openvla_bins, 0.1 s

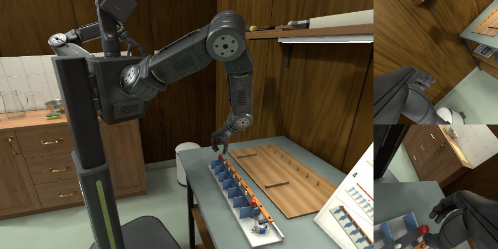R 136 106 867, 10 90 42, -67 -25 70, 25, tips 12 21 104, 20 58 106, 5 58 105, -8 34 55, -17 33 50. L -294 -386 1236, 4 93 36, -98 10 -15, 81, tips 13 10 103, 18 -89 104, 3 -90 105, -11 -90 102, -24 -88 86. Camera 1310, -4 -93 -36

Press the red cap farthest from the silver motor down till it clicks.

126 128 131 127 127 131 80 128 128 128 128 128 128 128 128 128 128 128 128 128 128 128 128 128 128 128 128 128 255 128 128 128 128 128 128 128 128 128 128 128 128 128 128 128
